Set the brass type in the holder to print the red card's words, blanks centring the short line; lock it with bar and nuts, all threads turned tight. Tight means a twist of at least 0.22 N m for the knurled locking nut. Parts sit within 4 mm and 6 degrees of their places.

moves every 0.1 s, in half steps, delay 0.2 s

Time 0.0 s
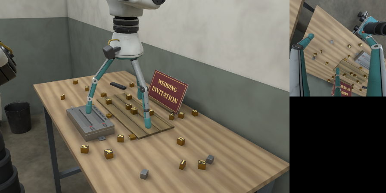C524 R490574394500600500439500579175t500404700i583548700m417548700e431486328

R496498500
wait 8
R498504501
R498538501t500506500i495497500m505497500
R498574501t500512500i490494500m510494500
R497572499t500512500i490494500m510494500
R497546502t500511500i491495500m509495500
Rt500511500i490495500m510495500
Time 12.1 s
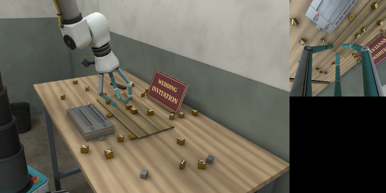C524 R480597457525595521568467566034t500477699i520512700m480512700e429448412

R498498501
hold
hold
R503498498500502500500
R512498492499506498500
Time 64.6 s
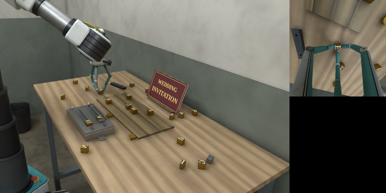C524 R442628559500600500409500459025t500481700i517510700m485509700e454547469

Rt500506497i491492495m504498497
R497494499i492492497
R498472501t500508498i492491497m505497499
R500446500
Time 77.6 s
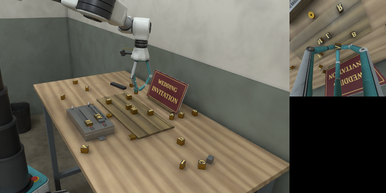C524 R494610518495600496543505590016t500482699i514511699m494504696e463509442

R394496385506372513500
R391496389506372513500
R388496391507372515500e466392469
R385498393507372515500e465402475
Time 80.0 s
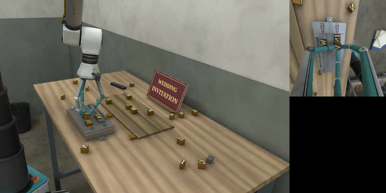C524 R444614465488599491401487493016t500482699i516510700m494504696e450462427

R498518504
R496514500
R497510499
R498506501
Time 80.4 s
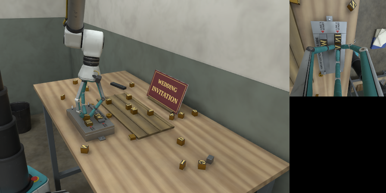C524 R444617466487599490401486496016t500482699i516510700m494504696e451464427

R502504503
R502504503501500497500
R500504500501500494500
R495506496508500486500
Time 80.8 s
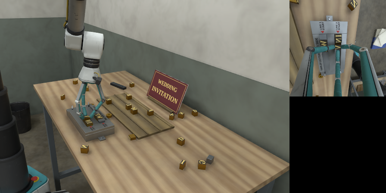C524 R445618466487599490401486496016t500483699i516510700m494504696e452466427

R490508492513500480500
R489508490515500479500
R490506492513500483500i491487496
hold
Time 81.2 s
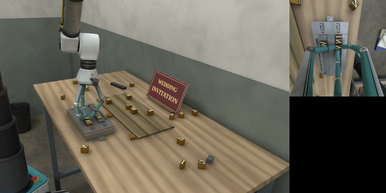C524 R445620465494600494400493496016t500484699i516511700m494504696e451467426

R494500499504500495500
hold
hold
hold
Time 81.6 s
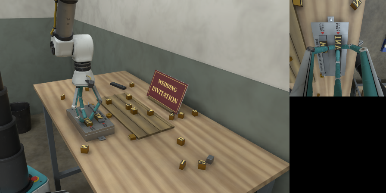C524 R444620465500600498400500496016t500483699i516511700m494504696e449467423

hold
R497500499t500504499i496494498
R497502499t500501500i500500501
Rt500499500i501500500m499501500
R497500499t500498500i502501500m498501500
R497498499t500498500m497502500
R498496501t500497500i503501500m497502500
R498488501t500496500i504502500m497502500
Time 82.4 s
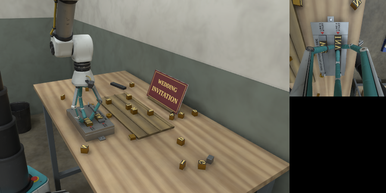C524 R444620465500600499400500496020t500481700i517511700m492505696e449467422

R500480500t500498500i503501500m496502501
R515470498i500499500m494503502
R536464494500502500500t500499500i500499500m493504503
R573468484500518500500t500499500m494503502e491454513
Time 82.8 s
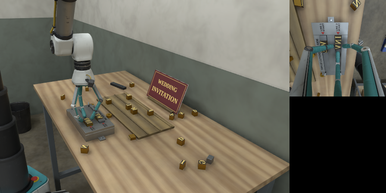C524 R445619464500600499400500496028t500477700i521513700m488507696e448466422

R606474477502536499500m496502502
R640484470501554497500m497501501
R659490467501564497500e522482543
R673494466499570498500e531502542
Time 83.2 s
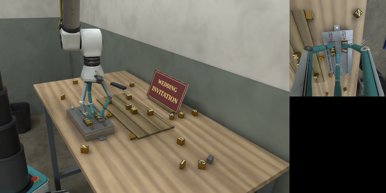C524 R456614462500600499400500507033t500476700i520512700m481511699e447459424

R676496467499574498500e531522530
R674496465501574497500e527548509
R670496465502576499500e525570494
R668496467502576499500
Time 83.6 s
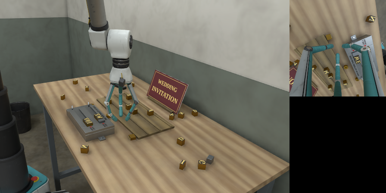C524 R484614456500600499410501543034t500476700i520512700m480511700e450457430

R669496468502574499500
R669498468502574499500
R667500468500572500500
R649514469500566500500
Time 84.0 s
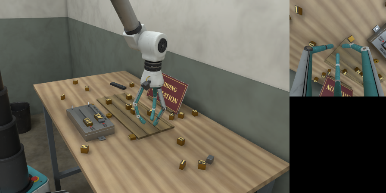C524 R513614450500600500435500576034t500476700i520512700m480511700e454468429

R622530472500558500500
R580544477499544498500
R545548485499530498500
R516536492498516497500
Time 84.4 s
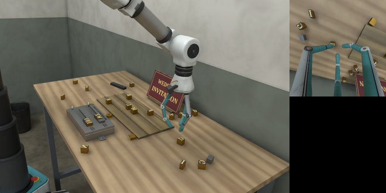C524 R537617446499600501465499594034t500476700i520512700m480511700e459490431

hold
hold
hold
hold
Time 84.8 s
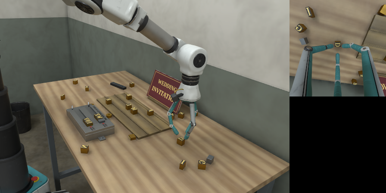C524 R541623445499600500474500597034t500476700i520512700m480511700e460502435

R496504498
R493514497502502499500
R493522497
R494524499
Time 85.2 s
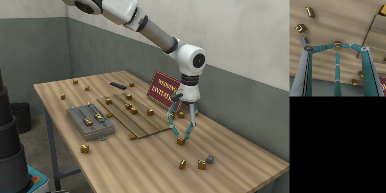C524 R541623445500600500474500597034t500476700i520512700m480511700e460502434

R496518500
R496512500t500503500i497498500m503499500
Rt500509500i492495500m508496500
Rt500512500i489493500m511494500
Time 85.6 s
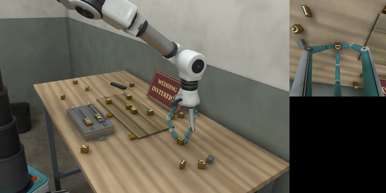C524 R541627444500600501475499597034t500476700i520512700m480511700e460505436

Rt500501499i498498499m502499499
Rt500503497i494494496m503498497
Rt500505497i491492495m504498497
R496492500t500507498i492494497
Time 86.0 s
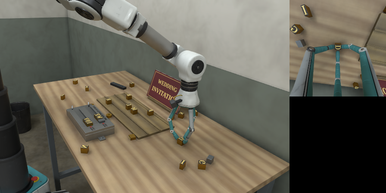C524 R541628444500600501475500597022t500481700i516511701m488507699e460506436

R496472500t500509498i493493497m504498499
R496448500499498498500t500508498i494491497
R489416505498486501500i494490497
R473398513497470502500
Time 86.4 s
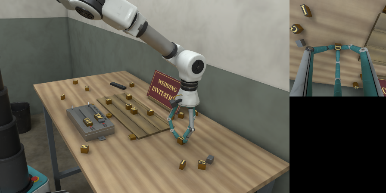C524 R541627445500600501475499597017t500482699i514511699m493504697e460506436

R435404532498452504500
R395428550497442507500
R360458563498436508500i494489497
R344480568498434508500
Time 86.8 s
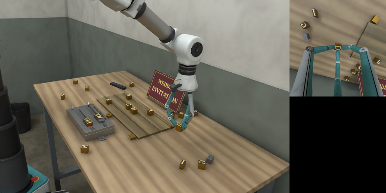C524 R536613447499600499459501591016t500482699i514511699m493504696e459492432

R337492568498434508500
R335496565499434510500
R334498563499434510500
R333498558500434512500
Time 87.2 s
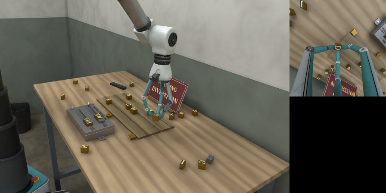C524 R512610458496600496430500571016t500482699i514511699m493504696e456473429

R332498557500434512500
R334498556503434512500i495489497
R336498555503434512500
R341500551503436512500
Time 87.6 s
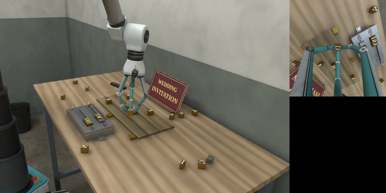C524 R486610467493600494409496541017t500482699i514511699m493504696e453464430

R355504547502442511500
R375510542504450510500
R404518532503464508500
R433524521502476506500
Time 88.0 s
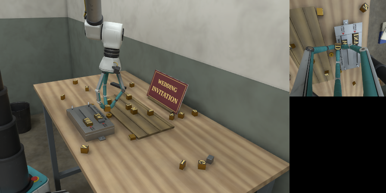C524 R462610475489599491401490508017t500482699i516510699m493504696e453462431

R461518513
R480510506501494502500
hold
hold
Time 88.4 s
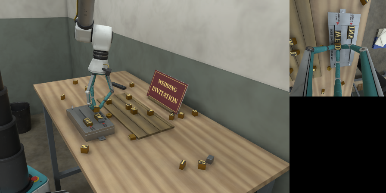C524 R451614479487599491401487494017t500482699i516510699m493504696e455467431

hold
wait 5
R496504500
R496510500498502501500
R496516500
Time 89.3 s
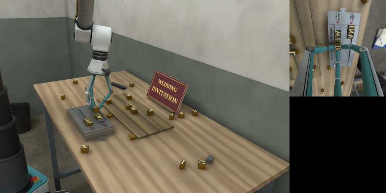C524 R451614479487599491401487493017t500482699i516510699m493504696e455467431

R497518499
R496514500
R496510500
R499506503
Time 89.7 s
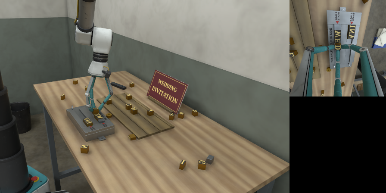C524 R451616479487599490401486494017t500482699i516510699m493504696e456470431

R502504503
R502504503
R497504499502500496500
R494506494508500486500
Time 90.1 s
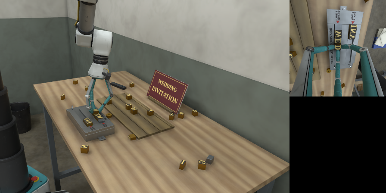C524 R451618479487599490401486494017t500482699i516510699m493504696e456472431

R490508492512500478500
R489506490514500477500
R489504490513500483500
R491502494
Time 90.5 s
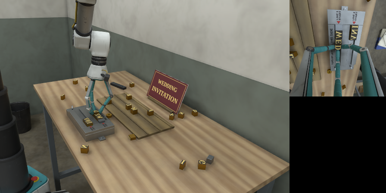C524 R451620479492599493401492494017t500483699i516510699m493504696e456472431

R494502494504500495500
R496500498
hold
hold
